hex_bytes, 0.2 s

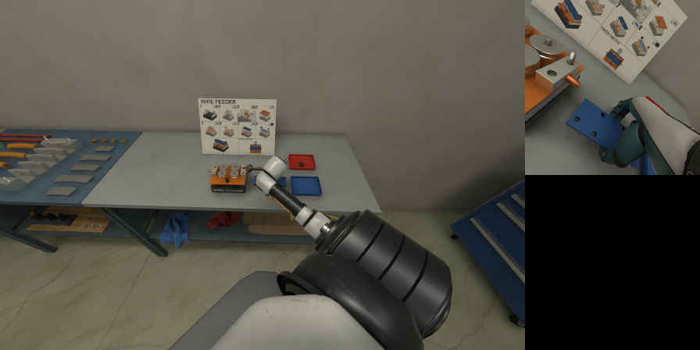R 37 650 564, 0 100 0, 4 0 100, 53, tips 15 14 124, 23 82 125, 6 82 125, -10 40 63, -21 40 56. Base. Head -43 47. Camera 675, 0 73 68, 100 0 0

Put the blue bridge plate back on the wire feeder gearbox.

8067FE7748008008009BF8028267F37FC7D17FC8007C67FC8017FF7F4800800800800800800800800
